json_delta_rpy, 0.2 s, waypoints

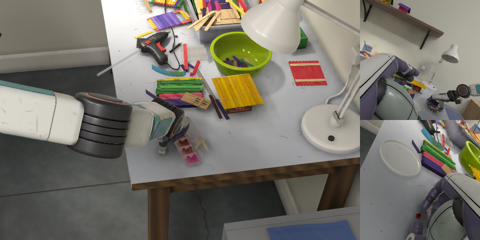R 573 -362 -1, 0 0 -100, 92 38 0, 5, tips 17 31 104, 18 64 105, 7 36 87, -8 31 78, -18 32 70. L 393 64 221, -12 -96 -26, -92 20 -33, 93, tips 15 10 122, 21 -103 119, 4 -105 123, -13 -106 119, -28 -102 98. Camera -284 -943 1097, 60 38 -70, 57 -82 4

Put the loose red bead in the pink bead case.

{"right": {"grip": 0.00, "thumb": {"thumb_x": 0.0, "thumb_y": 4.5, "thumb_z": 0.0}, "index": {"index_x": 0.5, "index_y": -4.5, "index_z": -0.5}, "middle": {"middle_x": -0.1, "middle_y": 0.4, "middle_z": -0.3}, "ring": {"ring_x": -0.9, "ring_y": 0.2, "ring_z": -0.3}, "little": {"little_x": 0.6, "little_y": 0.6, "little_z": 0.0}}, "left": {"position": {"x": 0.0, "y": -0.1, "z": 0.0}}}
